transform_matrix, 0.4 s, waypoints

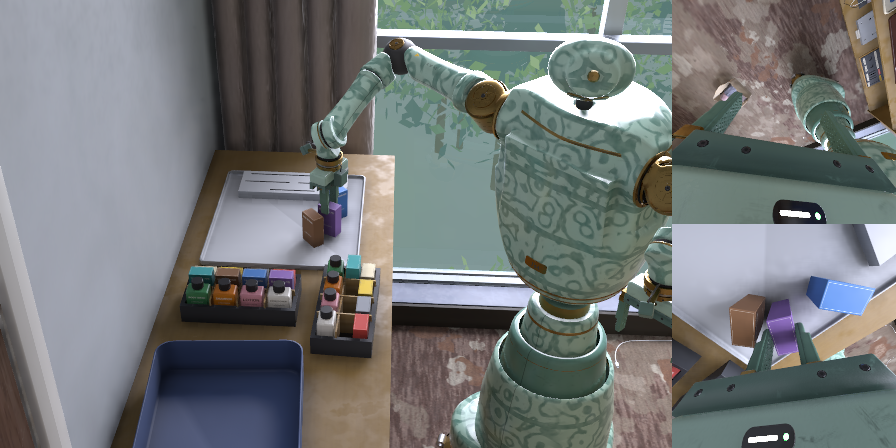R 321 -529 96, 0 -1 -100, -96 -29 1, 30. L 284 357 217, 0 0 -100, 0 -100 0, 110. Base. Camera 1547 914 1352, -54 -62 -57, -76 65 0
right matrix: 0.290 -0.957 -0.004 0.321 -0.957 -0.290 -0.006 -0.529 0.005 0.005 -1.000 0.096; gripper: 0.030
left matrix: 1.000 0.001 -0.001 0.284 0.001 -1.000 0.000 0.357 -0.001 0.000 -1.000 0.217; gripper: 0.110
base: 0.000 0.000 0.000

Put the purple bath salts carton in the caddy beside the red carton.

right matrix: 0.297 -0.955 -0.002 0.329 -0.955 -0.297 -0.007 -0.517 0.006 0.004 -1.000 0.192; gripper: 0.027
left matrix: 1.000 0.001 0.000 0.284 0.001 -1.000 0.000 0.357 0.000 0.000 -1.000 0.217
